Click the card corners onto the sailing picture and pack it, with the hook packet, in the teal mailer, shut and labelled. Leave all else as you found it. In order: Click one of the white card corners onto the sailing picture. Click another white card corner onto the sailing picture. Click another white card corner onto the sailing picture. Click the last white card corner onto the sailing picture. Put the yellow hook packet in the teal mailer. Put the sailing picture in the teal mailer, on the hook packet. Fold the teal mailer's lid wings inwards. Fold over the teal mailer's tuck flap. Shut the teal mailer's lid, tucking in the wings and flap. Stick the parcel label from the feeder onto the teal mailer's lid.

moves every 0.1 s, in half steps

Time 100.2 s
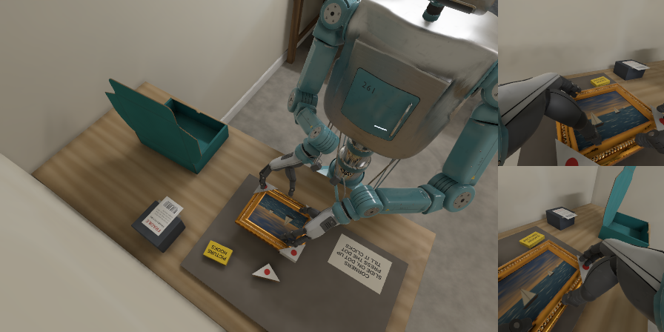C558 R521700354489586451406506533078t515501625i521593625m502594626e547685437 L533701325442574532555507583096t514508623i521396625m503397626e645681342

R504434508m501500499 L500452500t501504501m501497500
R504452505m502499499 L502468501m502496499
R502482501m503499499 Lt498503500
Lt501502500
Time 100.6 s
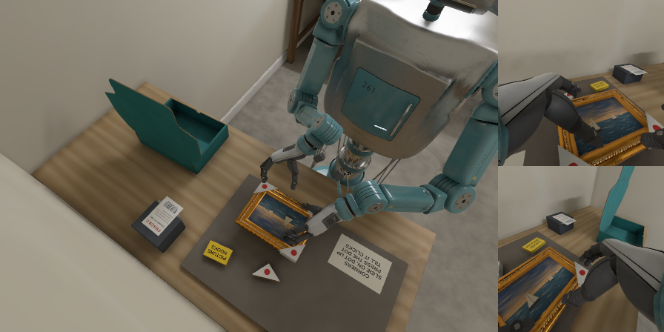C558 R522690355490586450406508533078t515501625i521593625m504593626e547684434 L533695325442574533555507583096t514512623i521396625m504394625e645680341

R500500500
hold
B500500503
B500503511
B501507524
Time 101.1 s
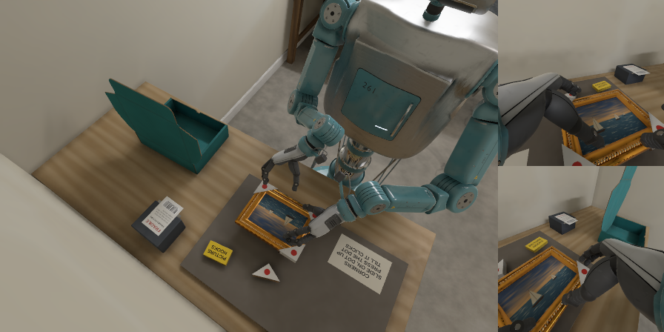C558 R524690353491586450405508531078t515501625i521593625m504593625e547684432 L535695323441574531553507584096t515512623i521396625m504394625e646680341

B501511538
B501514550
B501516560
B501518567
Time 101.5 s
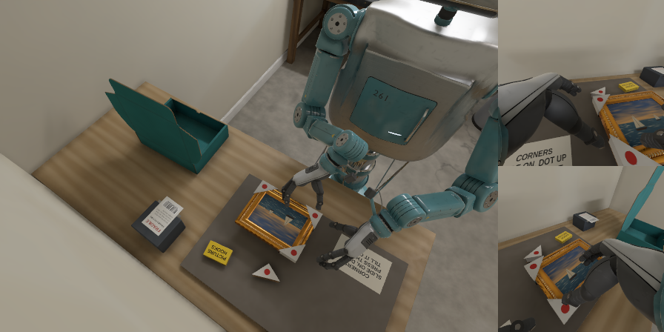C558 R542690333499586449401508515078t515501625i521593625m504593625e551684418 L558695306437574521539507592096t515512623i521396625m504394625e663680341

B500520572
B500521574
B501521574
B501519570
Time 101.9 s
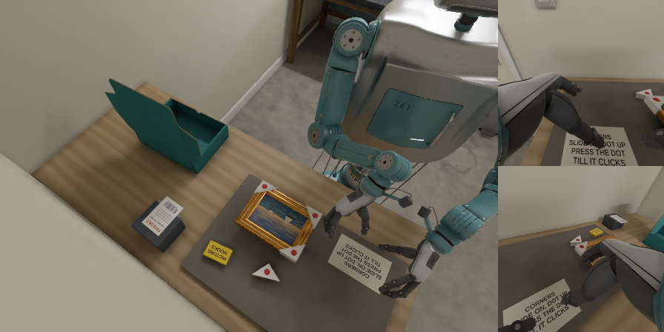C558 R573690313510586450401507493078t515501625i521593625m504593625e563684397 L595695289433574507518507598096t515512623i521396625m504394625e688680347

B501518564
B501516556
B500513546
B500509534
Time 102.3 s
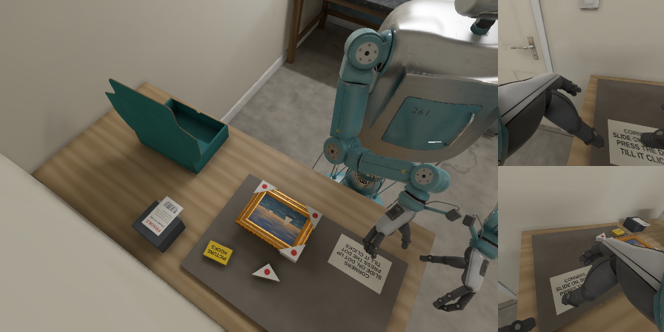C558 R597690302518586453403507477078t515501625i521593625m504593625e574684383 L622695283433574496502507600096t515513623i521396625m504394625e707680356

B500505521
hold
hold
hold
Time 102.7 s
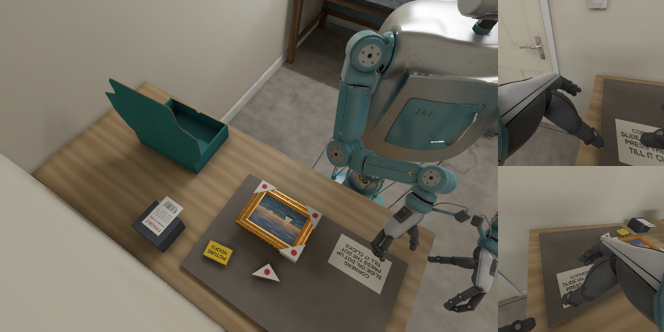C558 R600690301519586453404508474078t515501625i521593625m504593625e577684380 L626695282433574494499507600096t515513623i521396625m504394625e710680358

hold
hold
hold
hold
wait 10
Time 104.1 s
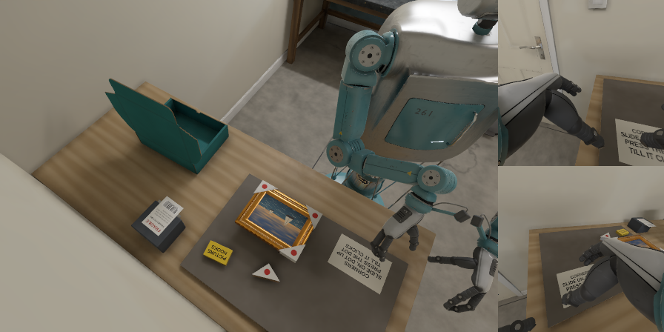C558 R600690301519586453404508474078t515501625i521593625m504593625e577684380 L626695282433574494499507600096t515513623i521396625m504394625e710680358

R472492498502510501500
R441482494503520502500
R410476490504532501500
R391476486504538501500e500490483
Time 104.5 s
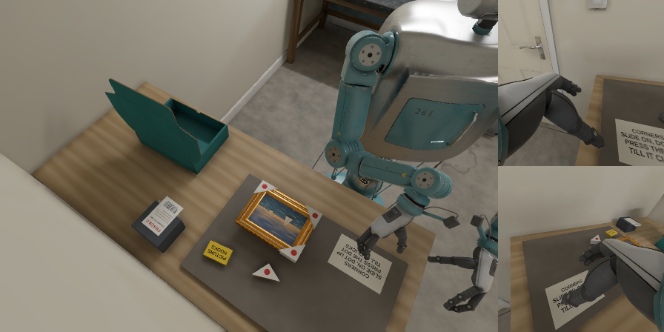C558 R586687300511587452401508491078t515501625i521593625m504593625e575683378 L626695282433574494499507600096t515513623i521396625m504394625e710680358

R382484485506542502500e507492486
R381494487508542503500e505488482
R381498487508542503500e492484476
R379500486505542503500
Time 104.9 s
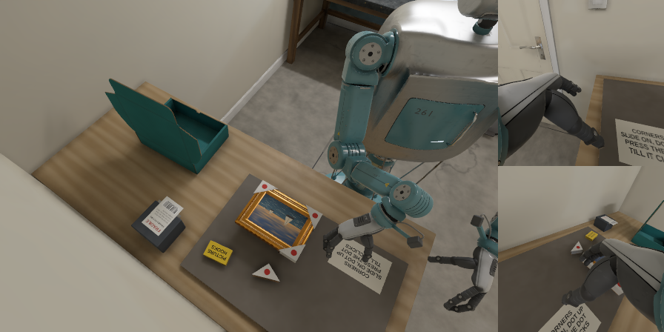C558 R561685297496590456402506521078t515501625i521593625m504593625e575680374 L626695282433574494499507600096t515513623i521396625m504394625e710680358

R379500486505542503500
R380502484505542503500
R382514485507542504500
R386532486505540503500
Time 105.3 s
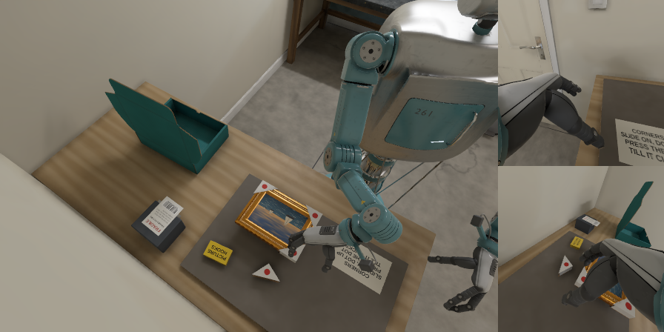C558 R538687294484591462411503546078t515501625i521593625m504593625e569674367 L626695282433574494499507600096t515513623i521396625m504394625e710680358

R395554487505536503500
R409572489503532502500
R431580492503524502500
R453576495502516501500
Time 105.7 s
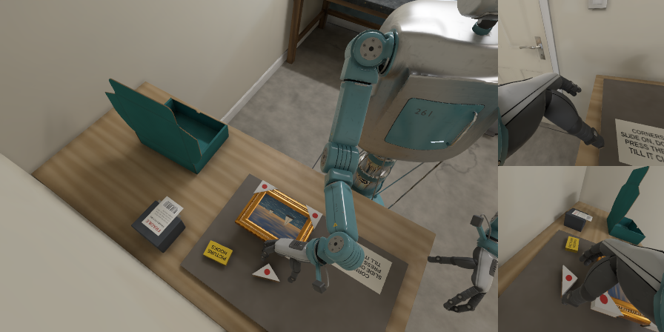C558 R518702292474592471425500566078t515501625i521593625m504593625e564667361 L626695282433574494499507600096t515513623i521396625m504394625e710680358

R476558496500508500500
R494536498
R502518501
hold
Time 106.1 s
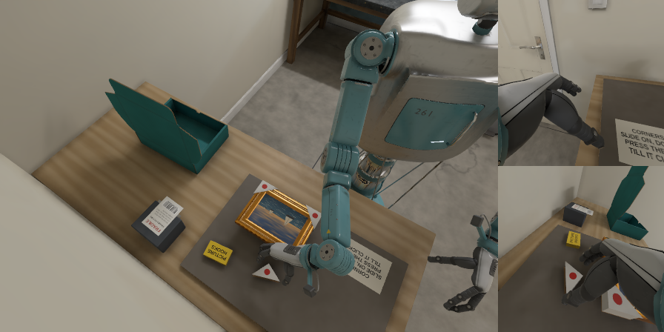C558 R516709292474592471427500568078t515501625i521593625m504593625e563665359 L626695282433574494499507600096t515513623i521396625m504394625e710680358

hold
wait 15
R498504499
R498516499502502501500
R498528499
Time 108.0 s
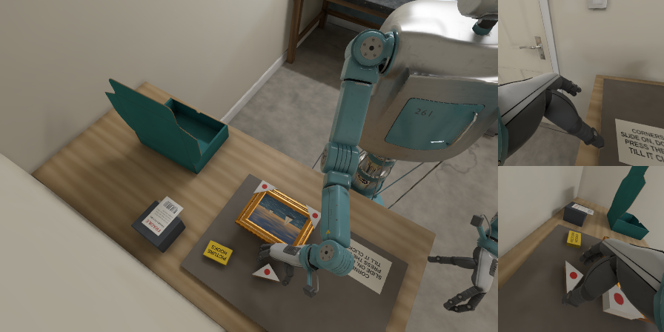C558 R516710292474592471427500568078t515501625i521593625m504593625e563665359 L626695282433574494499507600096t515513623i521396625m504394625e710680358

R500534500
R500530500
R500526500
R500522500
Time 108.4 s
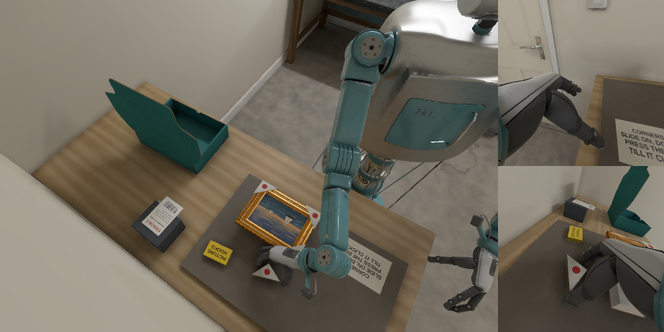C558 R516716292473592472427499569078t515501625i521593625m504593625e564664358 L626695282433574494499507600096t515513623i521396625m504394625e710680358

R500516500
hold
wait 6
Ri500499500
Rt500505500i500493500m500494500
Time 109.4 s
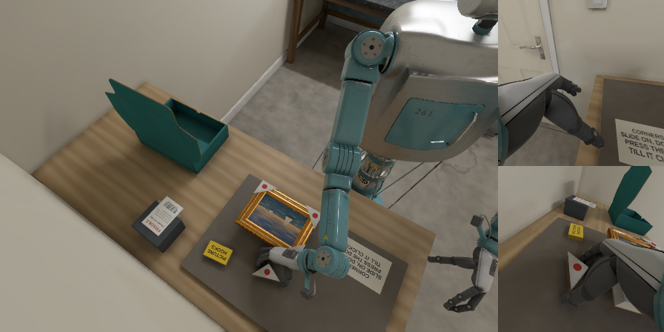C558 R516719292473592472427500569078t515501625i521593625m504593625e564663358 L626695282433574494499507600096t515513623i521396625m504394625e710680358

Rt500511500i500488500m500488500
Rt500511500i500487500m500488500
Rt500511500i500488500m500488500
Rt500510500i500488500m500488500
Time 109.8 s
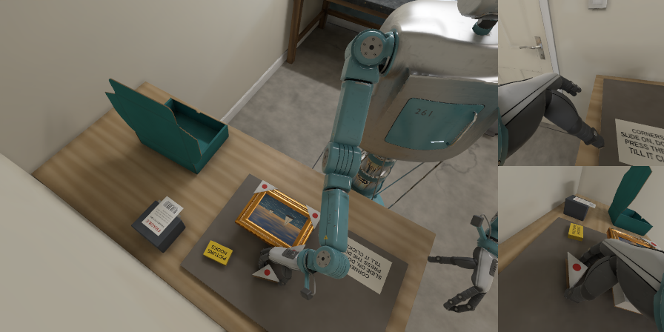C558 R516719292473592472427499569056t515510625i521581625m504580626e564663358 L626695282433574494499507600096t515513623i521396625m504394625e710680358

Rt500499500i500499500m500498500
Rt501503500i500498500m500503500
Rt501505499
Rt501507499i500496499m500500499
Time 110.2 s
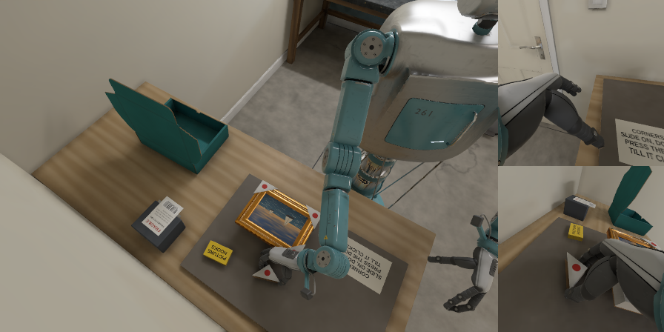C558 R516719292473592472427499569054t515510625i521580626m504578626e564663358 L626695282433574494499507600096t515513623i521396625m504394625e710680358

Rm500498499
Ri499494499m500497499
hold
hold
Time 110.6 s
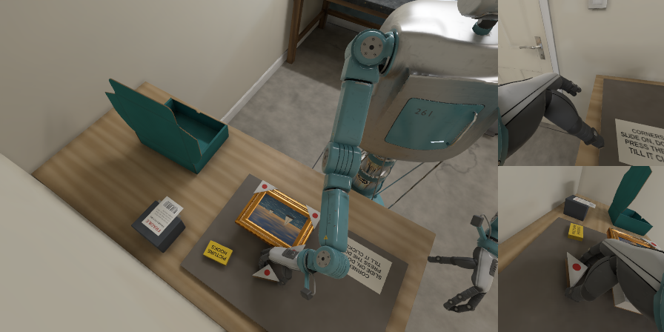C558 R516719292473592472427499569052t515512624i521580625m504577625e564663358 L626695282433574494499507600096t515513623i521396625m504394625e710680358

Ri500495500
hold
hold
hold
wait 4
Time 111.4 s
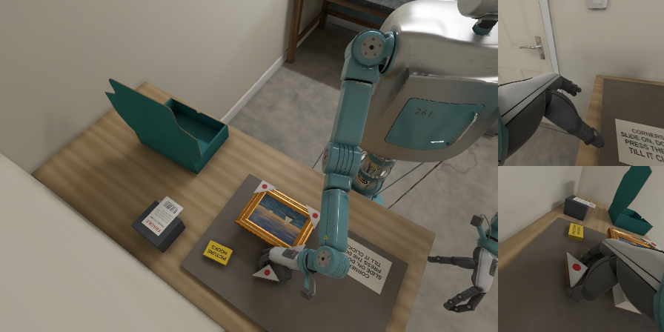C558 R516719292473592472427499569051t515512624i521579625m504576625e564663358 L626695282433574494499507600096t515513623i521396625m504394625e710680358

R500498500
R500488500
R500476500
R500454500
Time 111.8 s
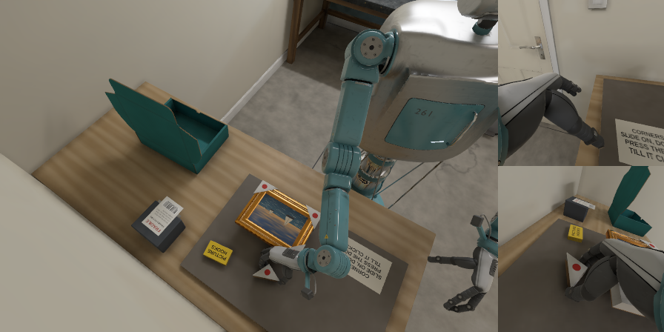C558 R516716292473592472427500569051t515512624i521579625m504576625e564664358 L626695282433574494499507600096t515513623i521396625m504394625e710680358

R500434500
R500420500
R500420500e488494499
R500448500
